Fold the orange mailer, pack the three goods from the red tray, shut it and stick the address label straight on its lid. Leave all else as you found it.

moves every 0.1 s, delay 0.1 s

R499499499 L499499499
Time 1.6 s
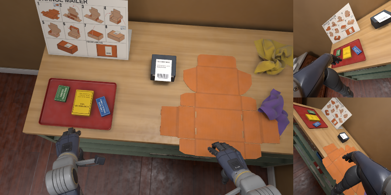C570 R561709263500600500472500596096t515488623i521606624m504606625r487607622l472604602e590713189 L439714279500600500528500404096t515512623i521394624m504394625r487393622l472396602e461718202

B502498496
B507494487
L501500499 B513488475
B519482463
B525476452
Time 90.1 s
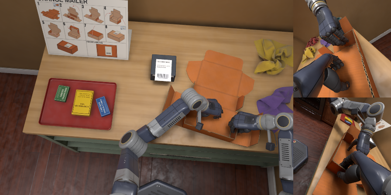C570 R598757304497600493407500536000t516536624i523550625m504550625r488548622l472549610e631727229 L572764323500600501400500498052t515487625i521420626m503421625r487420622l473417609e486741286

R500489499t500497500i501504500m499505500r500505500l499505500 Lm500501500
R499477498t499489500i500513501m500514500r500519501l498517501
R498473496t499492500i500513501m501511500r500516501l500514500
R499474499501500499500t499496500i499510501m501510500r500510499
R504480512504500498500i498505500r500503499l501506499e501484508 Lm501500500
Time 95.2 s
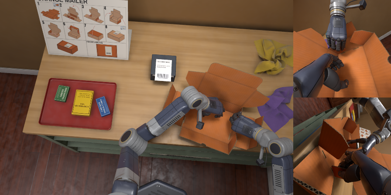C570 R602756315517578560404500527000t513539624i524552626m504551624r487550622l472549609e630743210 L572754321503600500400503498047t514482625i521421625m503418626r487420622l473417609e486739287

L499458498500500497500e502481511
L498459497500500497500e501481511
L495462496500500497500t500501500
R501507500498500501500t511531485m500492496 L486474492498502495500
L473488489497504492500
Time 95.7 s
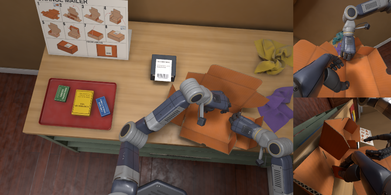C570 R602757315517578560404500526000t513541624i520553626m504552625r487550622l472549609e630743210 L570732319509600500400509498051t515486625i521420625m504419625r487420622l473417609e486730293

Rl501498499 L463499486496506490500
L458505484495507489500
L456508483495507488500
R501506500l500500501 L458508483496507489500
L472505488497505493500
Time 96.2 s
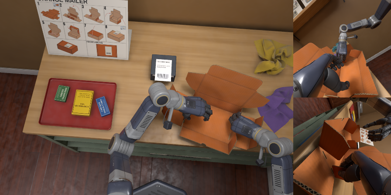C570 R602757315516578560403500526000t513540624i520553626m503552624r487550622l472548609e630743210 L549732311529595491405530508051t515486625i521420625m504419625r487420622l473417609e473744284

hold
L499502499499501500500
Rt512531484l500499499 L501501500
hold
Lt510495501i501492500m500498501r501499500
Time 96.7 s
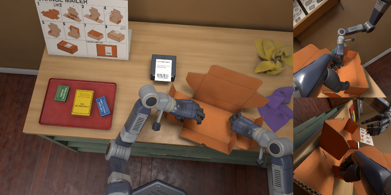C570 R602757315516578560404500526000t514540624i520553626m503552624r487550622l471548609e630743210 L545733309533594488407534510052t515486625i521420625m504419625r487420622l473417609e470748279

Lt538476495i502476497m500483503r500491501l499498500
Lt552453481i504452484m500456497r499476500l496491498
Lt541436463i504450475m500440482r497456491l491474488
Lt505433455i503469481m501455481r496453480l490466480
Lt487454467i502488490m501479486r497469482l493476484
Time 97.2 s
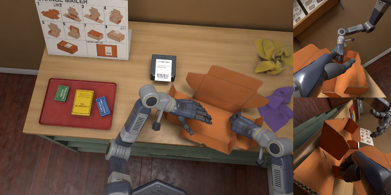C570 R602757315516578560403500526000t514541624i520553626m503552624r487550622l471548609e630743210 L545733309533594488407534510049t574430598i525367607m504365617r485383618l466398602e470748279

Lt487481486i501493493m500490491l497489490
Lt490494499m500492492r499492493l498496495
L500501499t495498500r499494494l499496495
L500513499499502499500r499495495l499497497
L499528499497504498500
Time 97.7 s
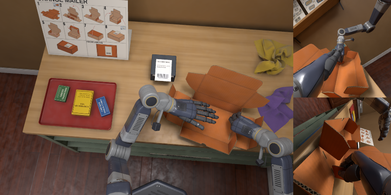C570 R602757315516578560403500526000t514541624i520553626m503552624r487550622l471548609e630743210 L545734309533594488407534511030t557397575i527356597m504347602r482357599l460378586e470748279

Rt512530484i499479490 L499536498496505498500t500500499r500499499
L500537498496505498500t500500499e498512485
L500536498496505498500t500499500
L499535498496505498500
L499528499
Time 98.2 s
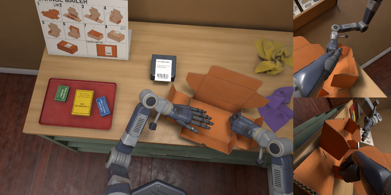C570 R602757315516578560403500526000t514541624i520553626m503551624r487550622l471548609e630743210 L544754307535591477410539517029t556396574i527356597m504347602r482355597l460377585e469755271

L500518499499501499500t500500501
L500513500
L500511500t501501500
L503508505501500501500t501500500
L505504512501500502500t499500500
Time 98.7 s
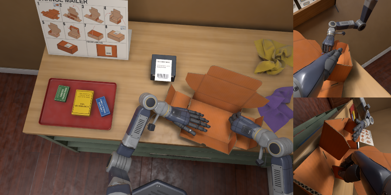C570 R602757315516578560403500526000t514540624i520553626m503551624r487550622l471548609e630743210 L544763307536590475410541518030t556396574i527356597m504347602r482355597l460377585e470758267

L506504515500500503500
Rt512530485l501500500 L507507515500500503500t498499500
L507509515501500504500
L506511515501500504500t498499500
L506513514500500503500
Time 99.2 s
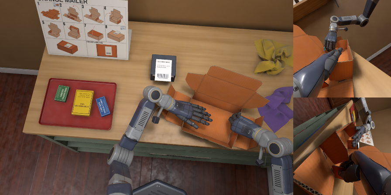C570 R602757314516578560403500526000t515540624i520553626m503551624r487550622l472549609e630743210 L547763316531592476408535518029t556396574i527356597m504347602r482355597l460377585e472753274

L506513512500500502500
L506511511501500501500
L505511509t500501501
L503510506
L502509503499500501500t501501501
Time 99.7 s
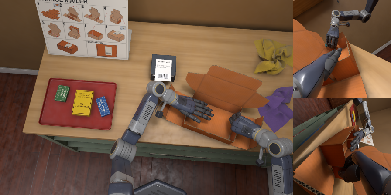C570 R602757314516578560403500526000t515540624i520553626m503551624r487550622l472549609e630743210 L550766322529593478408533519029t554396574i527356597m504346602r482355597l460377585e475749279

Lt500500501
hold
Lt501500500
L500508499
Rt511527488i499481491m501493497r501497499l500499500 Lt500500499
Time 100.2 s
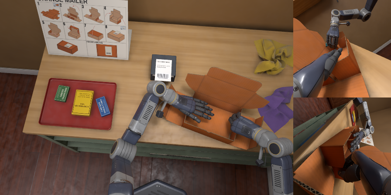C570 R602757314516578560403500526000t515540624i520553626m503551624r487550622l472549609e630743210 L550766323529594480408533520030t556396575i527356597m504346602r482355597l460377585e475749280

R500504501t505513496i500491497m501497499r500499499l500499500
R498504502t500499500i500501500m500501500r500501500l500501500
R497503502t500499500i499502500m500502500r500502500l499502500
R498502502t500498500i499503500m499503500r500503500l500503500 Lt500499500
R497490500t500497500i500504500m500504500r500504500l499504500e505493503
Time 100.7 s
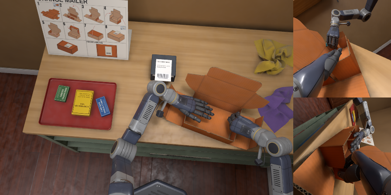C570 R601758315516579559404500526001t515538625i520555626m503553624r487551622l471550609e630743210 L550766323529594479407533519029t555396574i527356597m504346602r482355597l460377585e475748280

R495474497t500491499i500511499m500510500r500514500l500516501e509486505
R495466495t500483499i500517499m500515500r500517500l500520500 Lt501501500
R496466495499500501500t500477500i500520500m500523501r500525500l502525500
R501472494496501506500t500474500i501523500m501525501r500526500l501526499 Lt502501501
R508479493493502511500t500474501i501524500m501526501r501522501l498526496 Lt502501501
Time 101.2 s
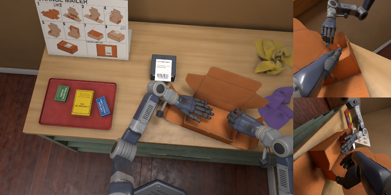C570 R599743313515580558404499527043t515517624i520576626m503575625r487576622l472576610e634736213 L550766323529594479407533519029t555396574i527356597m504346602r482355597l460377585e475748280

R512484492491502513500t500478500i500523500m501522501r500525500l500521493 Lt500500501
R513486492490503514500t500484498i500515499m500519500r500518499l501513494
R514486492490503515500m500511499r500511499l502508496
R514486492490503515500i500504499 Lt501500500
R516487492490503515500e505490501
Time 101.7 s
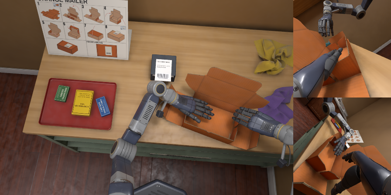C570 R605734307494590542408478533096t515489623i521604625m504606626r487606622l472603603e636732215 L550766323529594480407533520030t556397575i527356597m504346602r482355597l460377585e475749280

R517488492491503515500e505491500 Lt501500500
R521492492493502516500
R526498491496502517500
R531503490498502517500 Lt499500500
R534505490500502517500 Lt498499500
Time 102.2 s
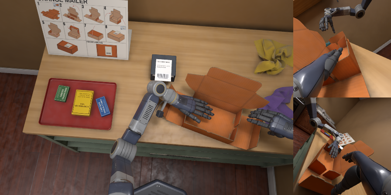C570 R617730302467589532420456541096t515488623i521606624m504606625r488607622l473603603e637730214 L550766323529594480407533520030t557397574i527356597m504346602r482355597l460377585e475748280

R531510492501502516500 Lt498499500
R525517493501502514500
R513526497502501510500e496509497
R502535500502500506500 Lt501500500
R494537503502499504500
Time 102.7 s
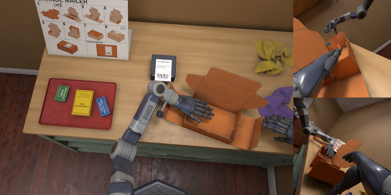C570 R629740298446576535436436541096t515488623i521606624m504606625r488607622l473603603e636734211 L550766323529594480407532520029t556396574i527356597m504346602r482355597l460377585e475749280

R489535506501498502500 Lt498500500
R486531508500498500500 Lt496499500
R484526509500497500500 Lt497499500
R481516510500497500500
R477507511500496499500 Lt495498500
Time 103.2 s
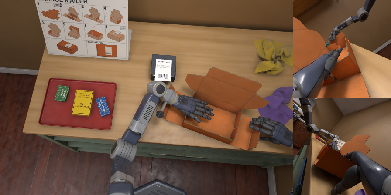C570 R622755302442574534436433537096t515489623i521606624m504606625r488607622l472603603e630740214 L550766323529594480407532520029t555396574i527356597m504346602r482355597l460377585e475749279

R473506513500496500500 Lt500501500
R473505514500496501500e494501509 Lt501501500
R478497511501497503500 Lt501501500
R485485506502499505500 Lt502501500
R487475504502500505500 Lt503501500
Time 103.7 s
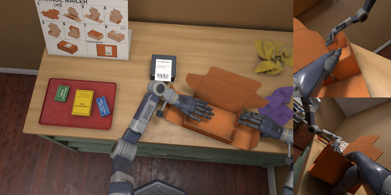C570 R611754308440574530434433533096t515487623i521606624m504606625r488607622l473603603e628740219 L550766323528594479407532519029t553396574i527356597m504346602r482355597l460377585e475748280

R486473505502500504500 Lt502501501
R483477506502500504500t501502501 Lt502501501
R482481507502500503500
R480485508502500503500t501503501 Lt500499500
R478488508502500503500
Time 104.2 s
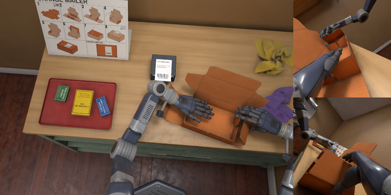C570 R602742311435569533438428531096t515486622i521606624m504606625r488607622l473603603e626741220 L550766323528594479407532519030t556397575i527356597m504346602r482355597l460377585e475748280

R484493506 Lt501500500
Rt501504502
hold
R499500500t501504501
R499500500500500501500t500505502i500499501m500498500r500499500l500498501
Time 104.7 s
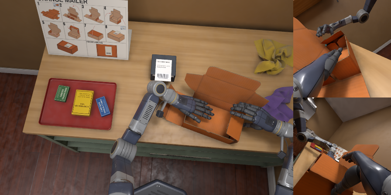C570 R597739313434567534440426530096t515487623i521606624m504606625r488607622l473603603e624742222 L550766323529594480407532520030t557396574i527356597m504346602r482355597l460377585e475749280

R501501499501500503500t500501500i500490501m500490500r500490500l500492504e501500499
R504502498503500507500i500487501m500488500r500489500l500490505e499503498
R506502497504500509500i500487500m500488500r500489500l500489504
R505502497505500509500i500488500m500488500r500489500l500488502
R503502498504500506500i500488500m500488500r500489500l500489501
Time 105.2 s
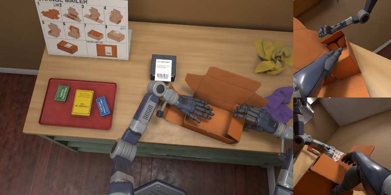C570 R599739312427558537448419526089t515487622i521590625m504592625r488594622l473589609e624743221 L550766323529594480407533520030t557396574i527356597m504346602r482355597l460377585e475749280

R501503499i500488500m500488500r500489500l499489500 Lt499500500
R500502499i500488500m500488500r500489500l499489500
R500503499i500488500m500488500r500488500l500489500
R501503500i500490500m500488500r500488500l500496500
R501503500t500513503i500501500m500502500r500495500l500501500 Lt499499500
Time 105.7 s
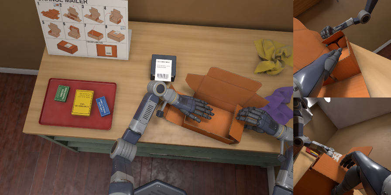C570 R600741311425555538451416524069t515487622i521571625m504573625r488575622l472571609e623745220 L550766323528594479407532519030t555396574i527356597m504346602r482355597l460377585e475749280

R500502500t500515503i500503499m500505499
R500503500t500517502i500499499m500501499r500498500l500499500 Lt500499500
R500503500r500496500l500497500
R500502500 Lt501501500
R499502500499500498500t500505500i500498500l500498500 Lt498500500
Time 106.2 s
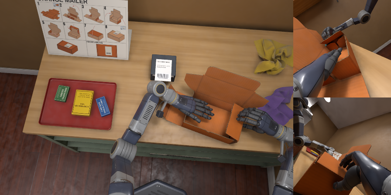C570 R601742311425555538451416524052t515503625i521569624m504572625r488568622l472570609e623745220 L550766323529594480407533520029t555396574i527356597m504346602r482355597l460377585e475749280

R498502500497499495500t500505500i500498500m500498500r500498500l500497500 Lt500501500
R497502501496499493500i500497500m500498500r500497500 Lt499500500
R497502501496499492500t500505500i500497500m500497500r500497500l500497500
R497502501496499491500t500505500i500496500m500497500r500496500l500497500 Lt502501501
R497502501496500492500t500506500i500496500m500497500l500497500
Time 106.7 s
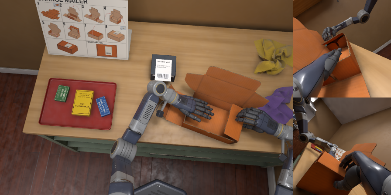C570 R601744311432565533441424528045t515507625i521566625m504569624r488564622l472566610e624743221 L550766323528594479407532519029t553396574i527356597m504346602r482355597l460377585e475749280

R498503500496500492500t500506500i500496500m500496500r500496500l500496500
R498503500496499492500t501507499i500495499m500496500r500496500l500496500 Lt501500500
R497502501497499492500t501508499i500494499m500495500r500495500l501495500
R497502501497500492500t501508499i500493499m500495500r500495499l501495500e506492501
R498501501496500493500t500508500i500494500m500495500r500495499l500495500
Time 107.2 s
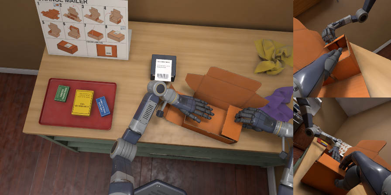C570 R600746311443577528430436533034t515512624i521560625m504562625r488558622l472560610e626740222 L550766323528594479407532520030t556396574i527356597m504346602r482355597l460377585e475749280

R498502500496499493500t500508500i500494500m500496500r500498499l500496500
R497502500496499492500t500509500i500495500m500496500l500496500
R497501501497500492500t501509499i500494499m500495500l500496500
R498500501498500495500t501510499i500493499m500494500l500495500
Rt501510499i500492499m500494499l500496500
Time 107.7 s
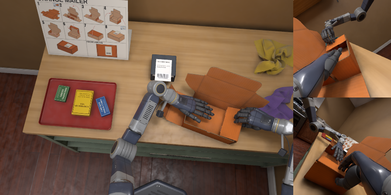C570 R600747311454586522422449536023t515517624i521555625m504557625r488555621l472553610e629736223 L550766323528594479407532520030t556396574i527356597m504346602r482355597l460377585e475748280

Rt501510499m500494499l500497499
Rt501508499m500496499
Rt500506499m500498499
Rt500505499i499497498
R498500500t500504500i499497499r500501500
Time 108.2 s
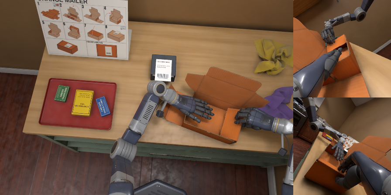C570 R600747311455586521421450536019t515518624i521551626m504552625r488555621l472549609e629735223 L550766323528594479407532519030t556396574i527356597m504346602r482355597l460377585e475749280

R498499500t500504500i500498499
R498499500t501504500
hold
Rt501504499r500501500 Lt499500500
Ri499499500
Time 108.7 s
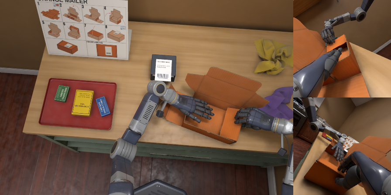C570 R599747311455586521422450536020t515516625i521551625m504552625r488556621l472549609e629735223 L550766323528594479407532520030t556396574i527356597m504346602r482355597l460377585e475748280

R498500500
R494499502499500499500m500500501 Lt499499500
R491498503r500501500
R490497504500500499500 Lt501500500
R490498504499500497500m500500499 Lt501501500
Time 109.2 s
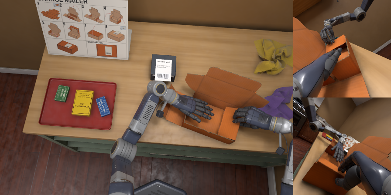C570 R597746312455587521421451537022t515515624i521551626m504552626r488558621l472549609e629735224 L550766323528594479407532520029t555396574i527356597m504346602r482355597l460377585e475749280

R490500504496499491500m500500499 Lt501501500
R491502504493498486500r500501500
R490503503493498483500t500508500 Lt501500500
R490504503493498483500e503479513 Lt499500500
R491504503493498484500 Lt500501500
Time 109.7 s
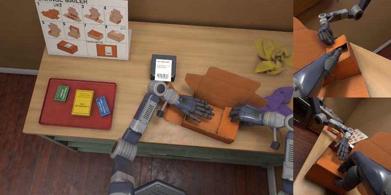C570 R595747313476596511412474538025t515510625i520550625m504552625r488559621l472549609e630729228 L551766323528594479407532520029t555396574i527356597m504346602r482355597l460377585e475748280

R492505503493498485500i501501500r500501500
R494508502495497488500 Lt503501500
R495511500498496493500 Lt505502501
R497514499499497497500 Lt505502501
R499518499499497499500 Lt502501500
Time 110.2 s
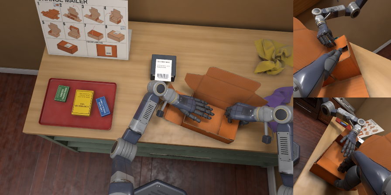C570 R594751313497600502407496535026t514510625i521550625m504552625r488560621l472549609e629721234 L550766323528594479407532519030t557397574i527356597m504346602r482355597l460377585e475748280

R501519498500496500500
R502517497500495501500 Lt498499500
R504512497500495501500 Lt497499500
R504508497500496502500 Lt497498500
hold
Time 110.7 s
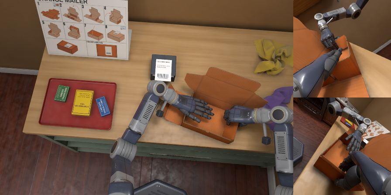C570 R595757312496600502404495528023t515514625i522552626m504552625r488560621l472549609e628724234 L550766323528594479407532519030t555396574i527356597m504346602r482355597l460377585e475748280

R502506498 Lt497499499
hold
hold
Lt499500500
Rt501510499i499496499m500499500 Lt500500501
R503504498t502520497i499491497m500497499r500499500 L500507498t501500501
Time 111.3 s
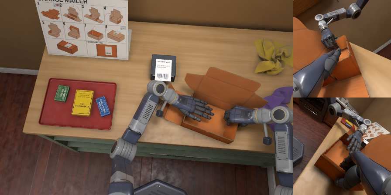C570 R595757312495600502404494527022t515515625i522553626m504552625r488560621l472549609e628724234 L550766323528594479407532519028t551395573i527356597m504346602r482355597l460377585e475748280

R504504498t503530493i498485494m501494497r500498499 L500506498t500500501
R504504498t503530492i498483493m501493497
R503503498t503531491i498479491m501489496r500498499 L499502498t499500500
R502503499i500478491 L498491494
R502502499t504528492m501489495 L498481487497500500500t499500500e495499500
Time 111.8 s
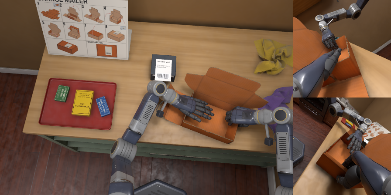C570 R597758311495600501404495527011t514524623i518552626m504551625r488558620l472549609e628724233 L550766323528594479407532519028t552395574i527356597m504346602r482355597l460377585e475749280

R502501498t504525492i498479490m501490494 L500475478497501499500t502501500
R502500497 L504477468497501499500t504501500
R502500497 L509480459496502498500
R502500497m497490494 L514482454494502498500
L518484455494502498500
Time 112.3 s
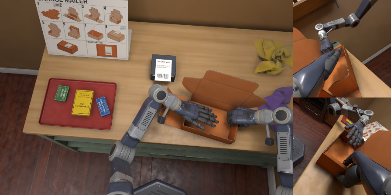C570 R598758311495600501404495527005t515528623i522549625m508549625r488557620l472549609e629725233 L552755309529592473408535519029t555396574i527356597m504346602r482355597l460377585e473752276

R501501499t505524492m497489493 L523488459495501498500
R500504499 L534494467494500497500
R500507499l502499500 L543498474494499497500
R500510500500500500500 L547500478494498497500
R500512500 L547502480495497497500e518499500
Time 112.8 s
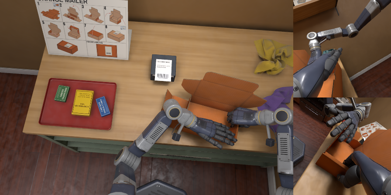C570 R598759311495600502404495527004t514529623i522548625m505548625r488557620l472549609e629725232 L569749288532587463410540516029t555396574i527356597m504346602r482355597l460377585e480756271

Rt506523492m500491495l500499500 L547503481495497497500e518498501
R500510500t504525491i497485492m500494497l499500500 L545505484496497497500
L539511490499496499500
R500510500 L530517497501495502500
L516521502501495504500
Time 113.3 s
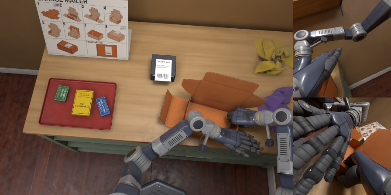C570 R598759311495600502404495527003t514529623i522547624m504547624r488557620l473549609e628725232 L594752278537583459411544508029t555396574i527356597m504346602r482355597l460377585e491755271

R500511500 L504522504501497504500
L499519504501499502500
L498515503501499501500
L498514502
L498518502
